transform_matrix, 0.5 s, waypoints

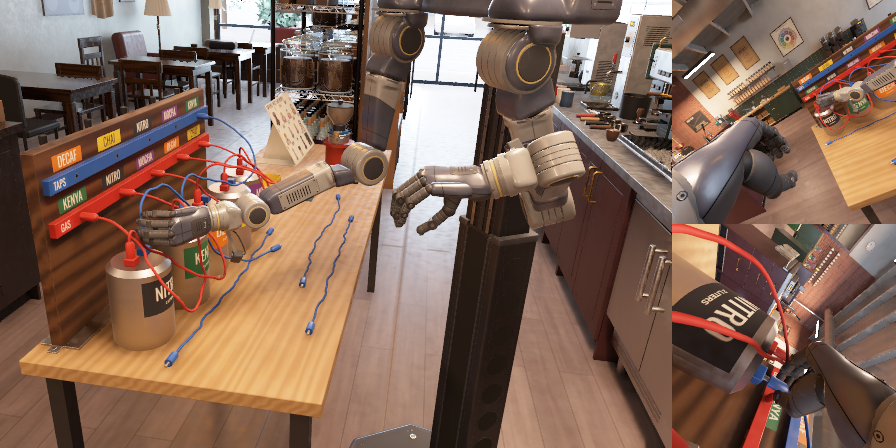R 671 -179 241, 85 -52 -8, 52 85 3, 11, tips 14 33 124, 21 59 126, 4 59 125, -13 54 122, -28 55 109. L 286 269 397, 37 -31 -88, -78 41 -47, 27, tips 15 -26 124, 21 -67 125, 4 -68 125, -13 -68 121, -27 -70 109. Base. Camera 743 1010 734, -37 -85 -37, -92 38 4
right matrix: -0.053 0.523 0.851 0.671 0.072 0.852 -0.519 -0.179 -0.996 0.034 -0.083 0.241; gripper: 0.011; thumb: 0.014 0.033 0.124; index: 0.021 0.059 0.126; middle: 0.004 0.059 0.125; ring: -0.013 0.054 0.122; little: -0.028 0.055 0.109
left matrix: -0.506 -0.780 0.368 0.286 -0.858 0.410 -0.309 0.269 0.090 -0.472 -0.877 0.397; gripper: 0.027; thumb: 0.015 -0.026 0.124; index: 0.021 -0.067 0.125; middle: 0.004 -0.068 0.125; ring: -0.013 -0.068 0.121; little: -0.027 -0.070 0.109
base: 0.000 0.000 0.000

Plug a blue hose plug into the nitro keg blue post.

right matrix: -0.063 0.522 0.850 0.670 0.069 0.852 -0.518 -0.181 -0.996 0.026 -0.090 0.241; gripper: 0.000; thumb: 0.018 0.063 0.112; index: 0.020 0.042 0.119; middle: 0.005 0.050 0.121; ring: -0.012 0.053 0.122
left matrix: -0.506 -0.780 0.368 0.287 -0.858 0.411 -0.308 0.269 0.089 -0.472 -0.877 0.397
